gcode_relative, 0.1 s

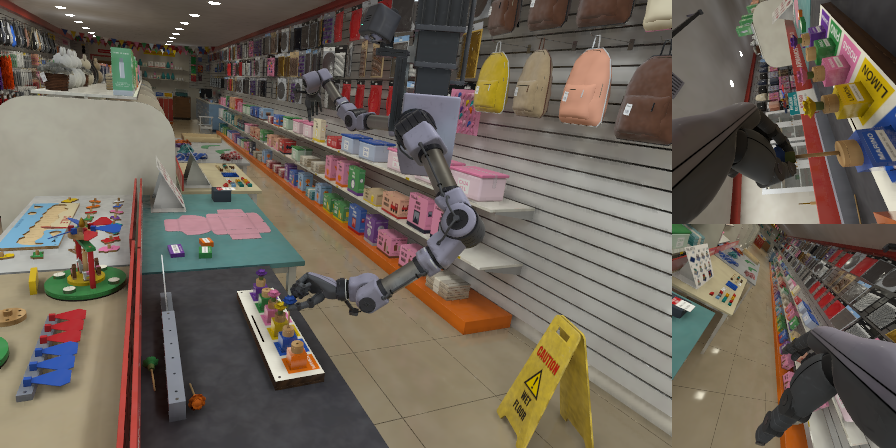R 540 -746 609, -6 -20 -98, 15 -97 19, 96, tips 15 -12 123, 26 105 124, 5 106 125, -16 106 122, -40 102 103. L 334 464 166, 72 57 -40, -68 67 -28, 3, tips 15 -33 125, 21 -57 126, 5 -45 66, -12 -41 59, -28 -39 54. Base. Camera 98 1574 745, 11 -95 -28, -99 -14 8

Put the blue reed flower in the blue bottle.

T2 G91 G1 X0.2 Y-0.6 Z-13.4 A0.0 B0.0 C0.0 S0.0
